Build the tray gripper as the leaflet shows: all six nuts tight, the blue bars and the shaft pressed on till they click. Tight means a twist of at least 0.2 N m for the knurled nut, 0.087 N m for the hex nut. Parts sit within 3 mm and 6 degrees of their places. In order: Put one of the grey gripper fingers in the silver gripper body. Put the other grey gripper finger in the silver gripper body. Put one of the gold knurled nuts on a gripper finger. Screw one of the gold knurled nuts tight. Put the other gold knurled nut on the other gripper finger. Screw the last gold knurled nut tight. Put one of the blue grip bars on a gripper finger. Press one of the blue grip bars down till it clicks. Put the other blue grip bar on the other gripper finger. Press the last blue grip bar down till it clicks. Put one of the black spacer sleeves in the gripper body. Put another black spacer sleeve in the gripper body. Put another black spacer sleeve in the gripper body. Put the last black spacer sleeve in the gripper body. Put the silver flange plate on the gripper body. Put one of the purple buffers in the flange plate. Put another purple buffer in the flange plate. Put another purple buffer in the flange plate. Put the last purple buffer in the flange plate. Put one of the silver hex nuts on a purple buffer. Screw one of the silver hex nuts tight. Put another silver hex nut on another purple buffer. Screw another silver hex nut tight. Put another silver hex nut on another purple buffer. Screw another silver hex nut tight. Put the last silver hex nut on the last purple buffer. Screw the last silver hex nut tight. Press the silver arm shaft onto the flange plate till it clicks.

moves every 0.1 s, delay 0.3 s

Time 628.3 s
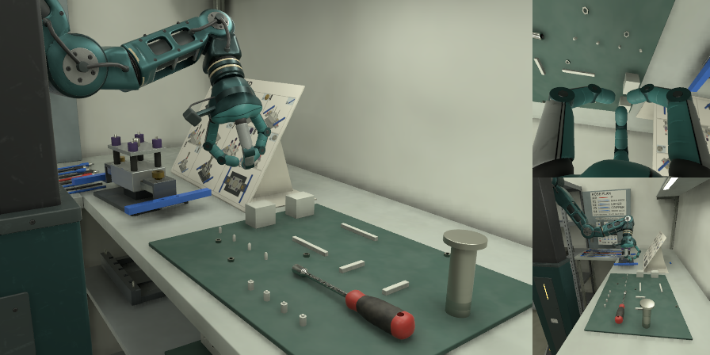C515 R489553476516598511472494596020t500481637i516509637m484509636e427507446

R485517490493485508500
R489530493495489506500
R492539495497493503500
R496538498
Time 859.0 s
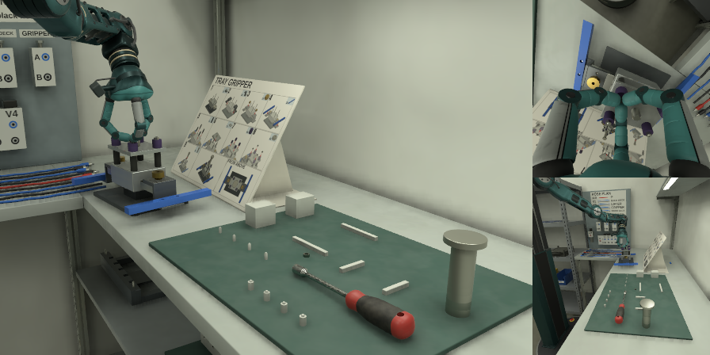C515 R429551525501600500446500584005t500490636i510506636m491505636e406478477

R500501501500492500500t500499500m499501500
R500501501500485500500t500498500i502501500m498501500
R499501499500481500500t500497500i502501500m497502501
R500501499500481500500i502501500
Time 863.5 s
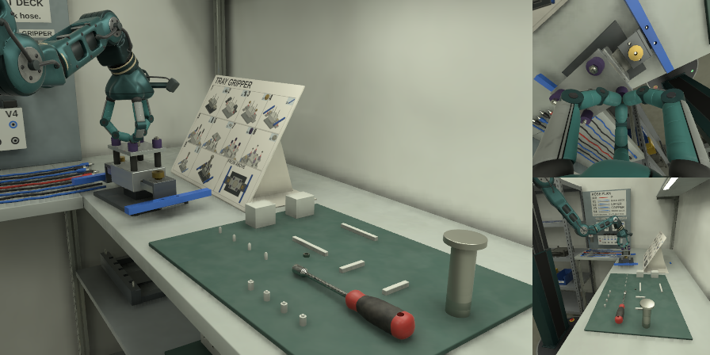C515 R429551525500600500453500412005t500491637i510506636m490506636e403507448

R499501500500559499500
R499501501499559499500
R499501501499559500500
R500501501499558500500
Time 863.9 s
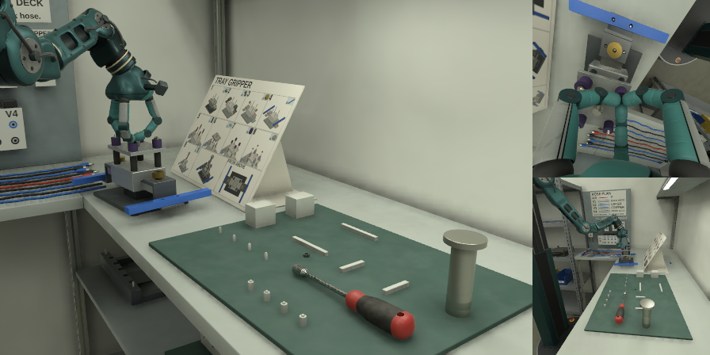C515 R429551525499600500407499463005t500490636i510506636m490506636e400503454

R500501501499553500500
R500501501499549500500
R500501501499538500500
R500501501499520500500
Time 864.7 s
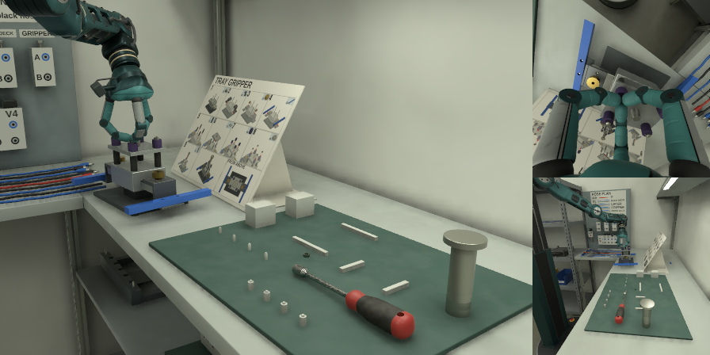C515 R429551525500600499445501583005t500490636i510506636m490506636e406477478

hold
Rt500502499i498499499m502499499
R500501501500498500500t500501500i499500500m501500500
R500501501500492500500t500499500i501500500m499500500
R500501501501485501500t500498500i502501500m498501500
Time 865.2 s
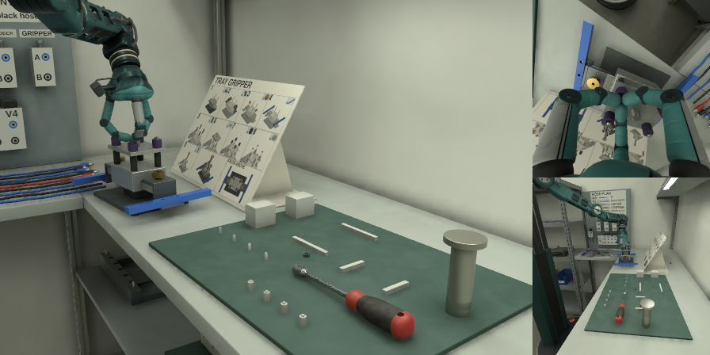C515 R429551525500600499446501584005t500490636i510506636m490506636e406476478

R500501500500481501500t500497500i502501500m497502500
R500501500500480500500t500497500i503502500
R499500500500480500500i502501500
R499500500500481500500t500498500
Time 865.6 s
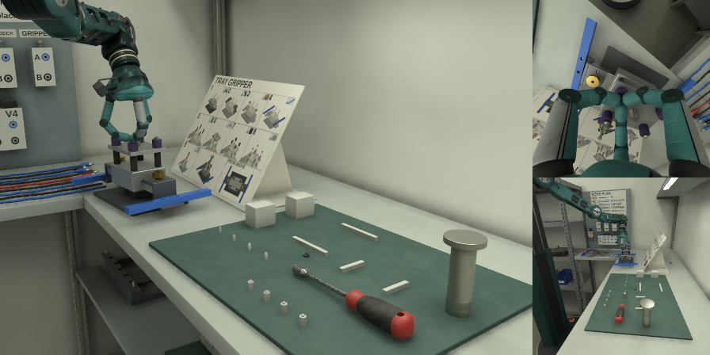C515 R429551525500600500437500578006t500489636i510506636m490506636e405480476

R500500500500481500500
R500500500501481500500
R500500500501480500500
R500500500500480500500
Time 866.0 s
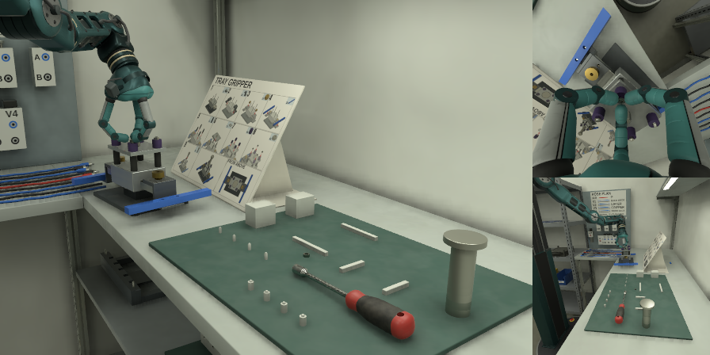C515 R429551525499600499418500557012t500486636i513507636m488507636e403487471

R500500500500481500500
R500500500500481500500
R500500500500481500500
R500500500501481500500
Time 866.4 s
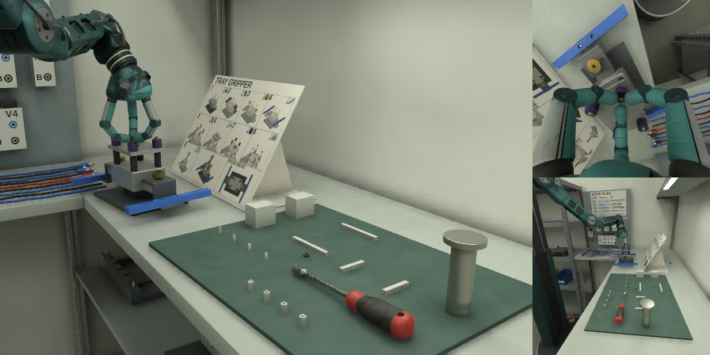C515 R429551525499600499405500532013t500485636i513507636m488507636e401493466

R500501499501481500500
R500500499500481500500
R500500500500481500500
R500500500500481500500
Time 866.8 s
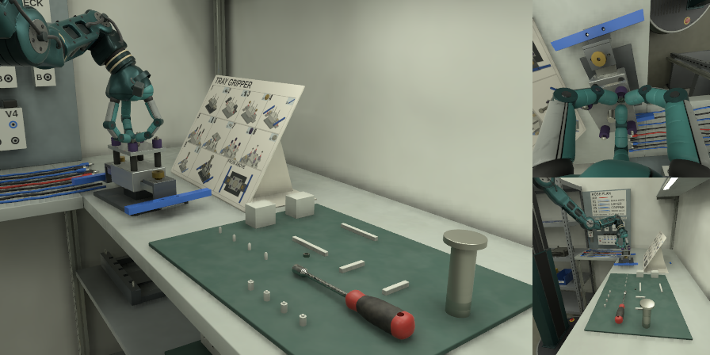C515 R429551525500600499400500505013t500485636i513507636m488507636e400497461

R500500500501481500500
R500500500501481500500
R501500500500481500500
R501500499500481500500
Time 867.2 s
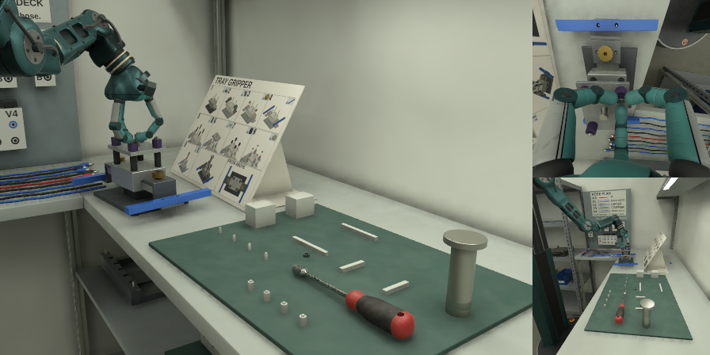C515 R429551525500600499403500477013t500485636i513507636m488507636e400501457

R500500500500481500500
R499501500500480500500
R500500500500481500500
R500500500501481500500
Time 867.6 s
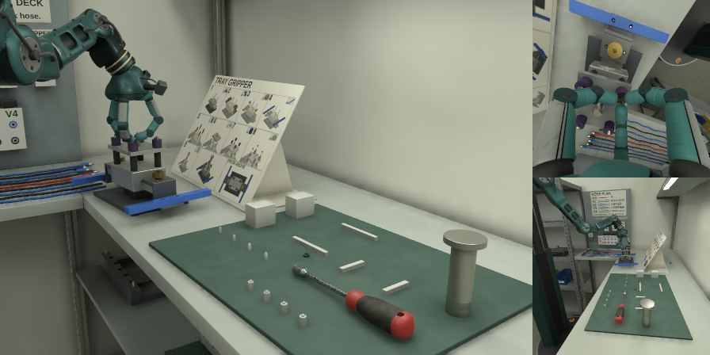C515 R429551525500600499413500451013t500485636i513507636m488507636e400504453

R500500500501481501500
R500500499500481501500
R501499500500481500500
R500500500500482500500
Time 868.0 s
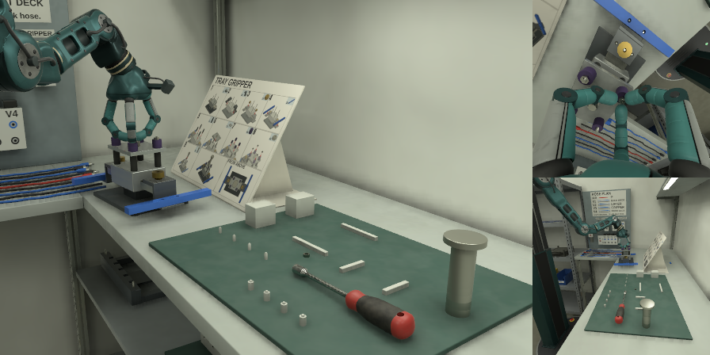C515 R429551525501600500429500429013t500485636i513507636m488507636e401506450

R500500500500488500500
hold
hold
hold
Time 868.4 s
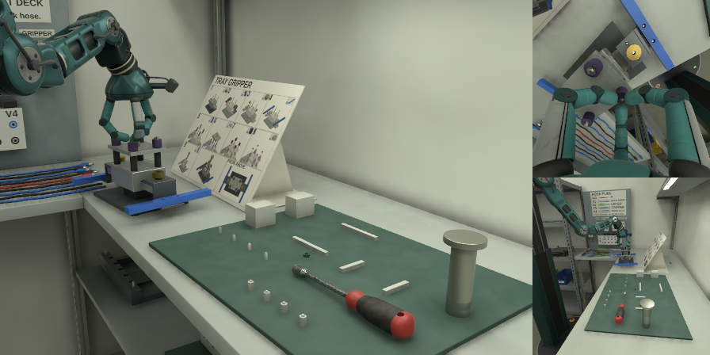C515 R429551525500600500451500413013t500485636i513507636m488507636e403507448

Rt500505500i496498500m504498500
hold
Ri496498500m504498500
Rt500504500i496498500m501500500
R500501500500501500500t500504501i500500499
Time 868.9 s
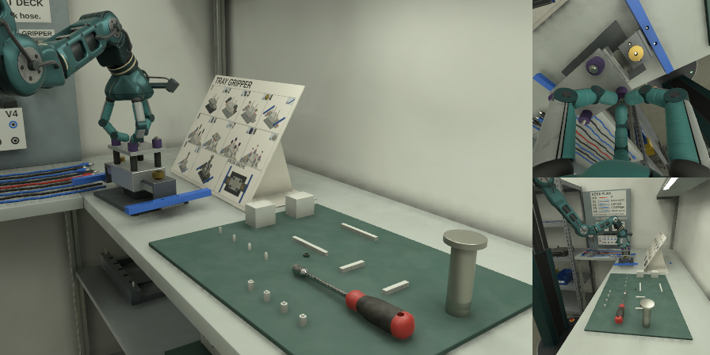C515 R429551525500600500455500411012t500486636i512507636m488507636e403507447

R500501500500505500500t500499500i499499499m502499499
R499502499500523500500t500501498i496498497m505497497
R499502499499544501500t500501497i495497496m505497496
R499502500499556500500i495497497m505497497
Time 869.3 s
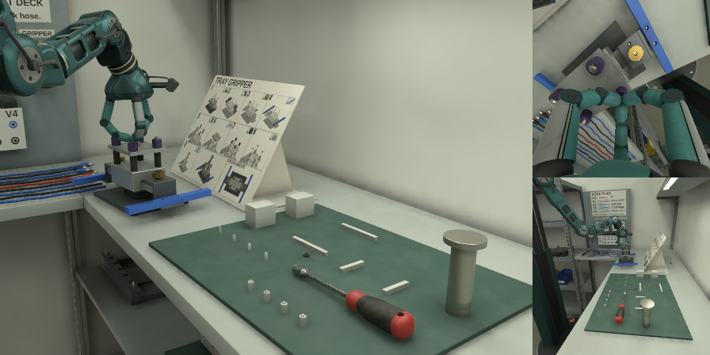C515 R429551525500600500454500411005t500491637i510506637m490506637e403507447

R500501500500559500500t500503498
R500501500500559499500
R500501500499559499500
R499501501499559499500
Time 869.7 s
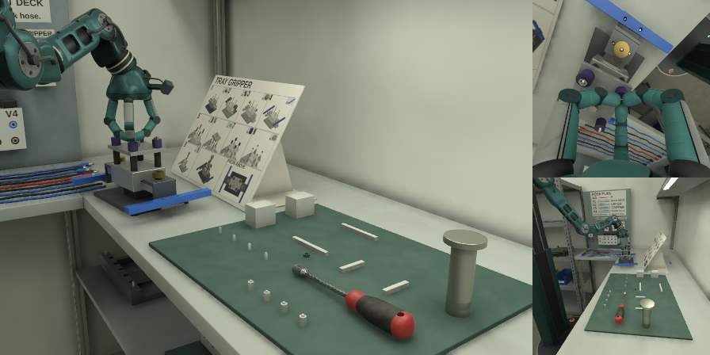C515 R429551525499600499416499445005t500490636i510506636m491505636e401505452

R500501501499558500500
R500501501499553500500
R500501501499548500500
R500501501500538500500
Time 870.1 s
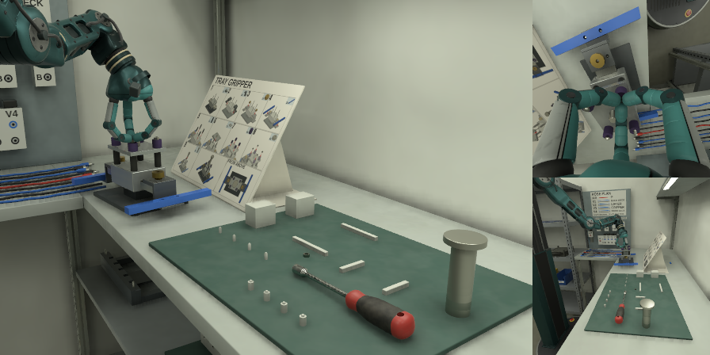C515 R429551525500600500403500526005t500490636i510506636m491505636e401495464

R500501501500520500500
hold
hold
Ri497498498m503498498
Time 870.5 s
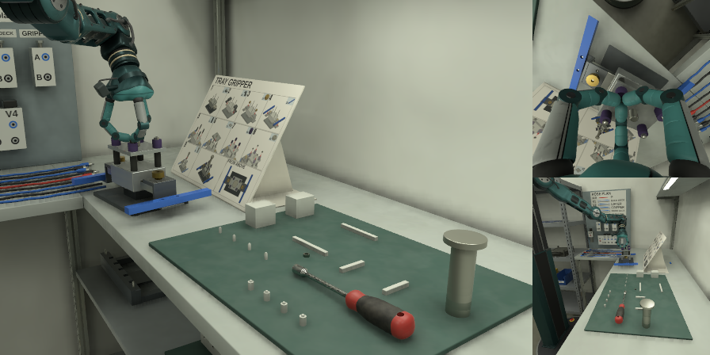C515 R429551525500600500441500581005t500490636i510506636m491505636e405479476

R500502501500498501500t500501499i499499499m501499499
R500502501500492501500t500499500i501500500m499500500
R500502501500485500500i501501500m499501500
R499502500500481500500t500497500i502501500m498501500
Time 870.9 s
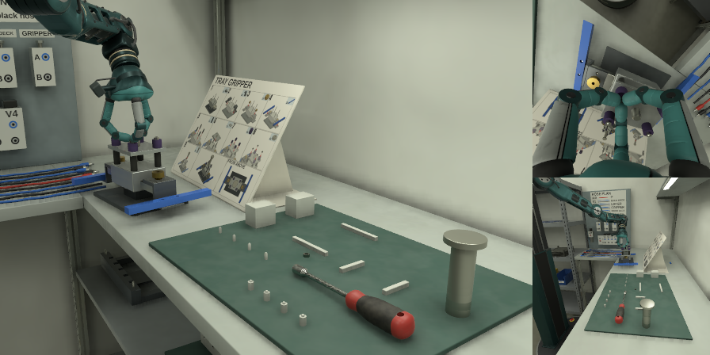C515 R429551525501600500445500584005t500490636i510506636m491505636e406477477

R499501500500480500500t500497500i503501500m497502500
R500501500500480500500t500497500
R500500500500480500500
R500500500500480500500
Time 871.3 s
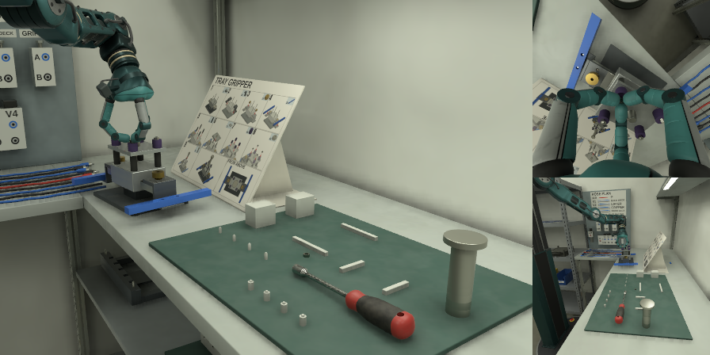C515 R429552525500600500430500571008t500488636i511506636m490506636e404482474

R500500500500480500500
R500500500500480500500t500499500
R500500500501481500500
R500500500501481500500t500499500
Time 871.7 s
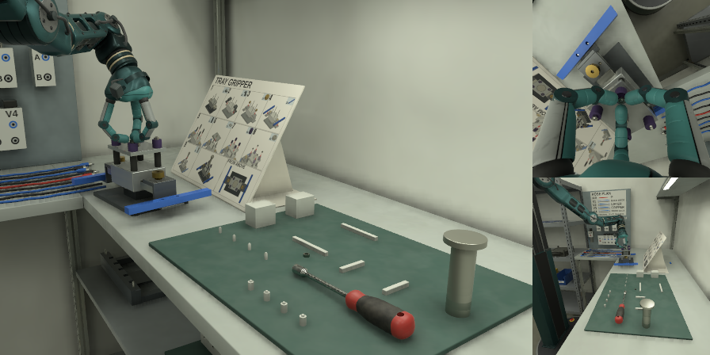C515 R429552525500600499412500548013t500486636i513507636m488507636e402489470

R500500500500481500500t500500501
R500500500500481500500
R500500500500481500500
R500500499500481500500
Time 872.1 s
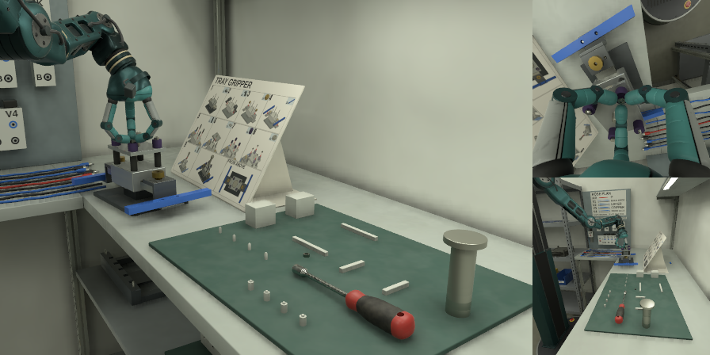C515 R429552525500600500403500522013t500485636i513507636m487507636e401495464

R500500500501481500500
R500500500501481500500
R500500500500480500500
R500500500500480500500
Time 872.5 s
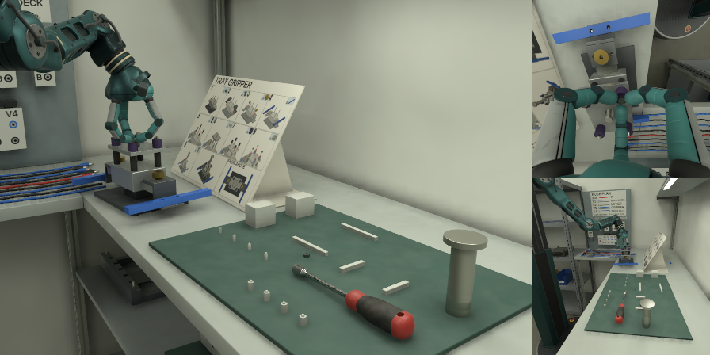C515 R429552525500600499400500495013t500485637i513507636m487507636e400499460

R500501499500481500500
R500500500501481500500
R500500500500481500500
R500500500500481500500
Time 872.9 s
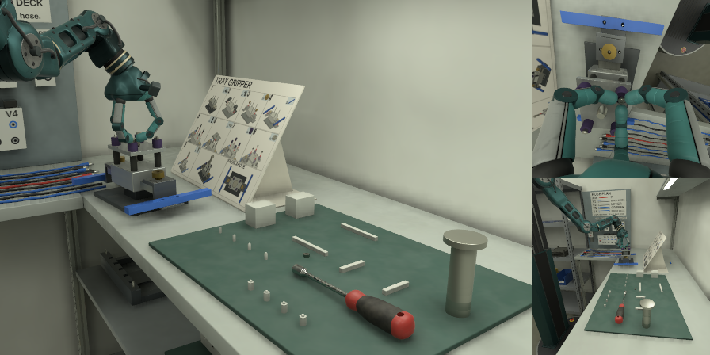C515 R429552525500600500406500467013t500485637i513507636m487507636e400502456

R500500500500481501500
R500500500501481501500
R501500500501481500500
R500501499500481500500
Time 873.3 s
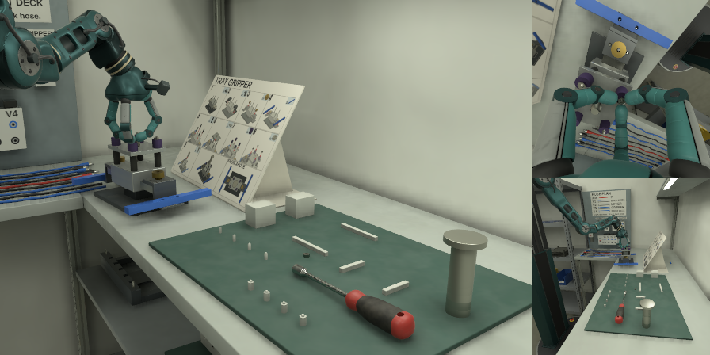C515 R429552525500600500418500442013t500485637i513507636m487507636e400505452

R500500500500481500500
R500499500500481500500
R500500500500482500500
R500500500500488501500
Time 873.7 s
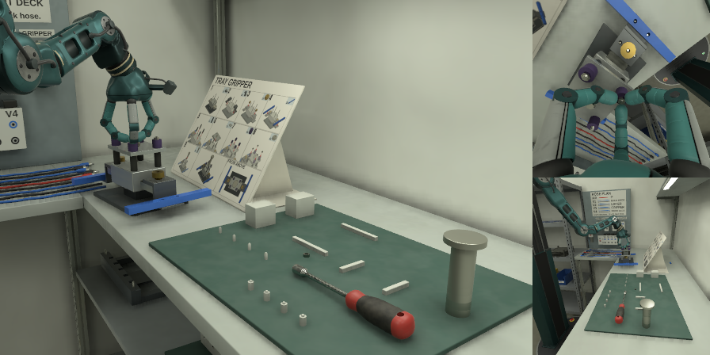C515 R429552525500600500437500422013t500485637i513507636m487507636e401507449

hold
hold
hold
Rt500505500i496498500m504498500
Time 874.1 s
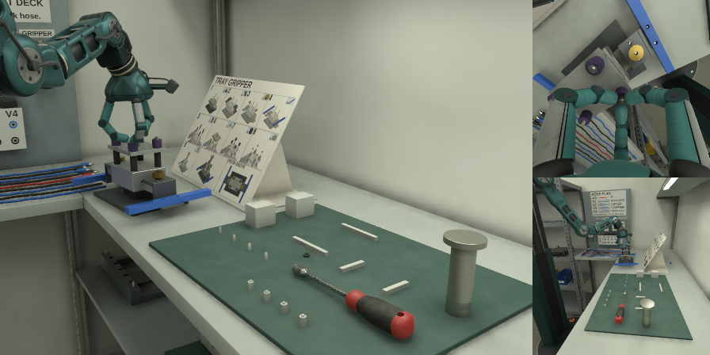C515 R429552525500600500455500411013t500485637i513507636m487507636e403507447

hold
Rt500505500i496498500m504498500
Rt500505500i501500500
R500501500500501500500t500500499i499499499m501499499
R500501500500505500500t500502498i496498497m504498497
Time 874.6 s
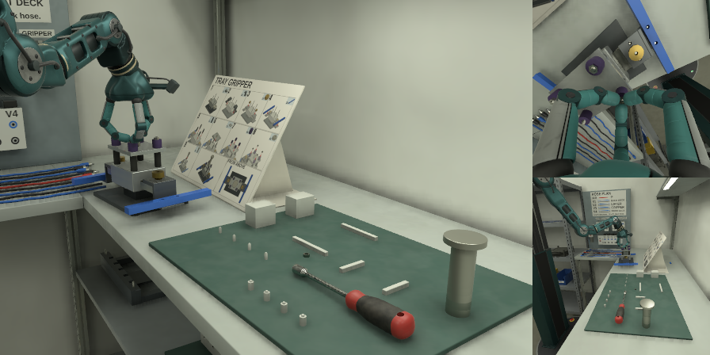C515 R429552525500600500455500411007t500489637i511506637m490506636e403507447

R500501499500523500500t500502497i494497496m505497496
R500501499500543500500t500502498i496498497m504498497
R500501500499555500500
R500501500499559500500i496498498
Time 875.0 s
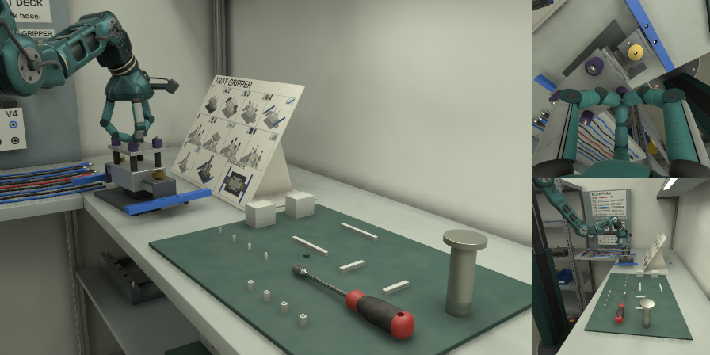C515 R429551525499600500449500414006t500490636i510506636m490506636e403507447

R499501500499559500500
R499501500499559499500
R499501501499559500500
R500501501500558500500
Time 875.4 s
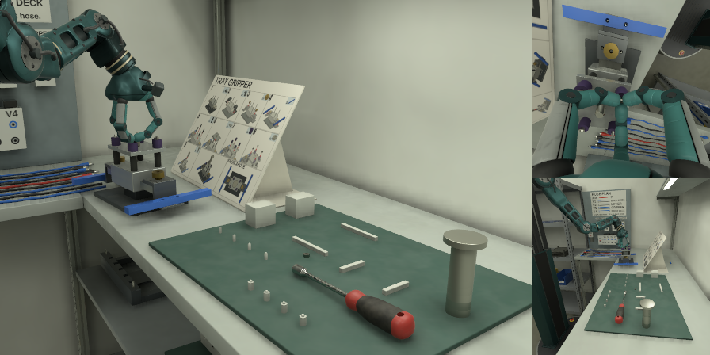C515 R429551525499600500403499474005t500490636i510506636m490505636e400503454

R500501501500553500500
R500501501499549500500
R500501501499538501500
R500501501500519501500
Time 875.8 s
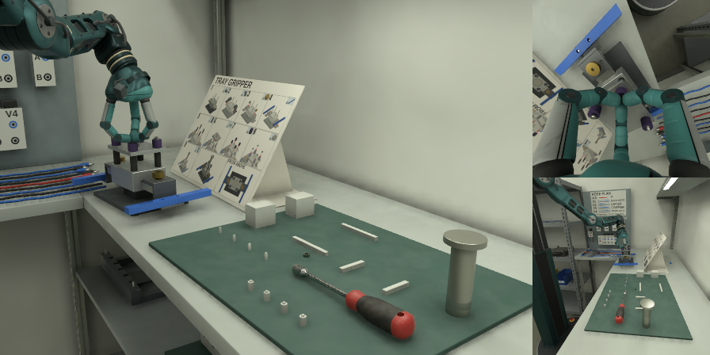C515 R429551525500600501416499554005t500490636i510506636m491505636e402491468

hold
hold
Ri497498498m503498498
R500501501500499500500t500501500i499499500m501499500
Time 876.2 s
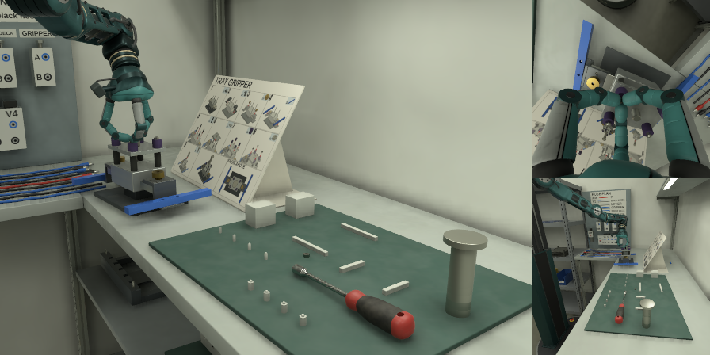C515 R429551525500600500445500584005t500490636i510506636m491505636e406477477

R500501501500492500500t500499500i501500500m499500500
R500501501500485501500t500498500i501501500m499501500
R500501500500481501500t500497500i502501500m498501500
R500501500500480500500i502501500m497501500
R500501500501480500500i502501500
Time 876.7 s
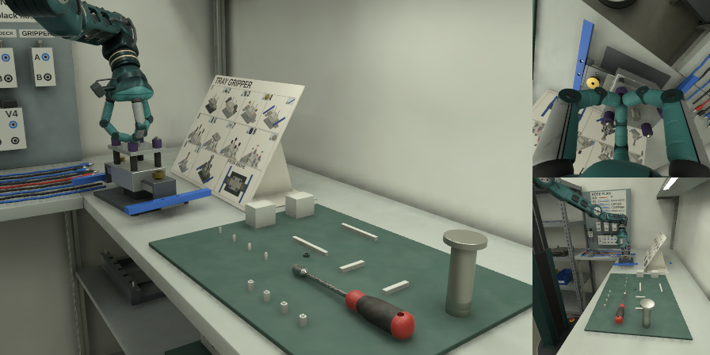C515 R429551525500600500442500582005t500490636i510506636m491505636e405478477

R499500500501480500500t500499500
R500500500500480500500t500499500
R500500500500481500500t500499501
R500500501500481500500t500499501m499500501
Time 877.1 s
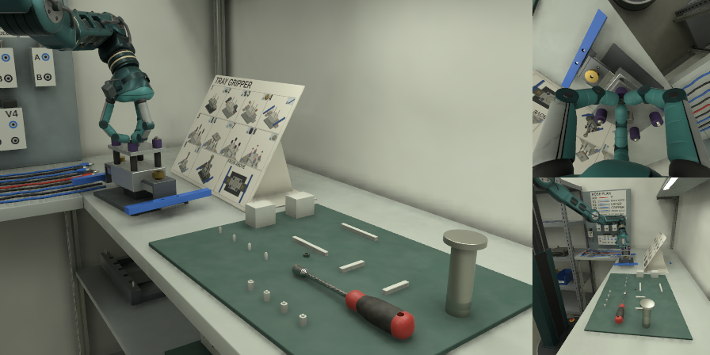C515 R429552525500600500422500563011t500487636i512507636m488507636e403486472

R500500500501481500500
R500500500501480500500
R500500499500481500500
R500500500500481500500
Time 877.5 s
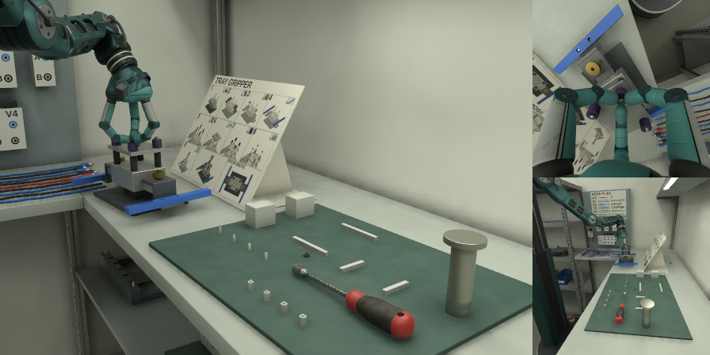C515 R429552525499600500408500539012t500486636i513507636m488507636e401492467

R500500500500481500500
R500500500500481500500
R500500500501481500500
R500500500501481500500
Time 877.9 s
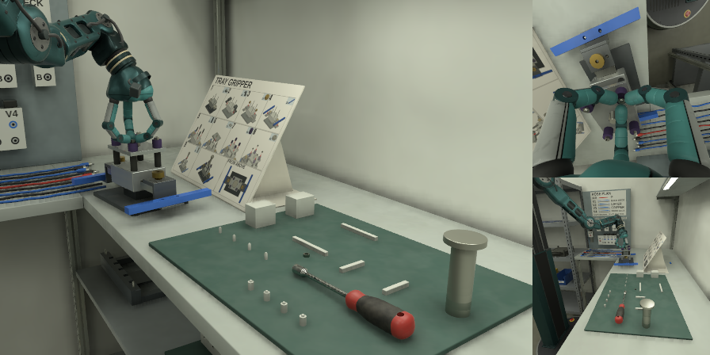C515 R429552525499600500401499512013t500485637i513507636m487507637e400497462

R500501499500481500500
R500500500500481500500
R500500500500481500500
R500500500501481500500
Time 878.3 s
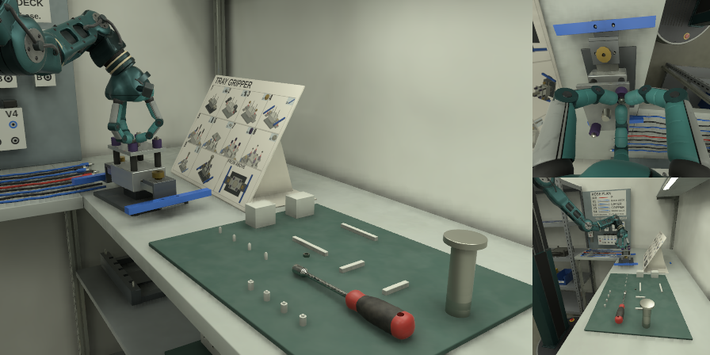C515 R429552525499600500401499484013t500485637i513507636m487507637e400501458

R500500500501481500500
R500500500500481500500
R500500500500480500500
R500500499500480500500
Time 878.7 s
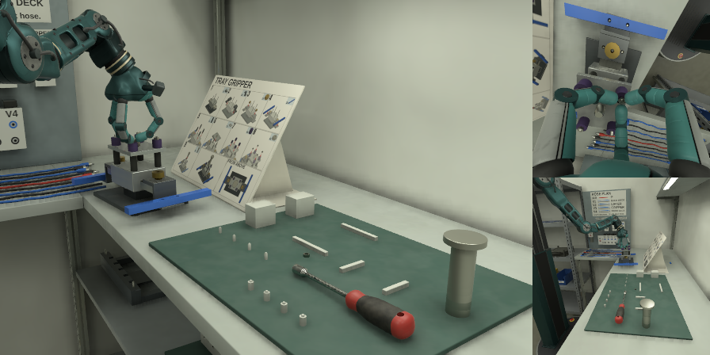C515 R429552525500600500409500458013t500485637i513507636m487507637e400504454

R501500500501481500500
R500500500500481500500
R500500500500481500500
R500500500500481501500
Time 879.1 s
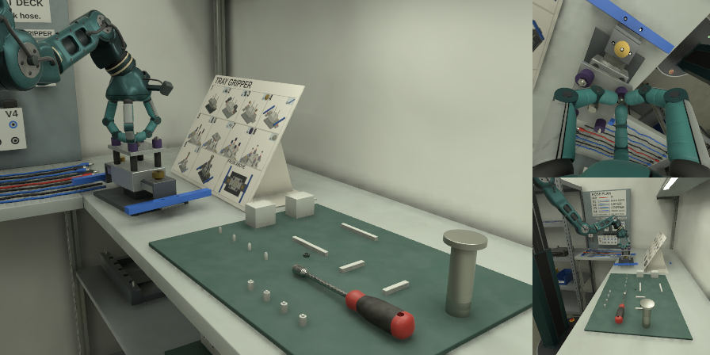C515 R429552525500600500425500434013t500485637i513507636m487507637e401506450

R501500500501482501500
R500500500501489500500
R500500500500496500500
hold
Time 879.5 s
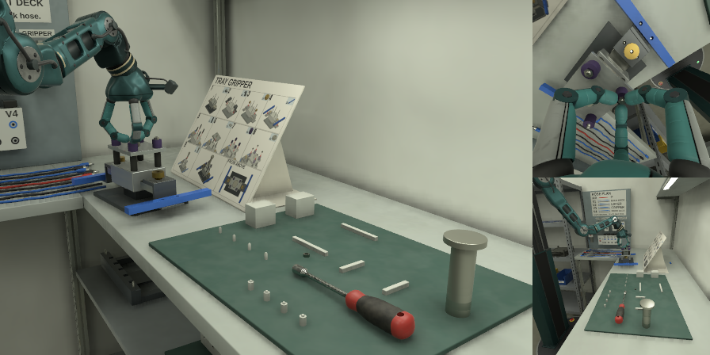C515 R429552525500600499446499416013t500485637i513507636m487507637e402507448

hold
R500500499t500503500i498499501m503498500
Rt500505500i496498501m505497500
Rt500505500i496498500
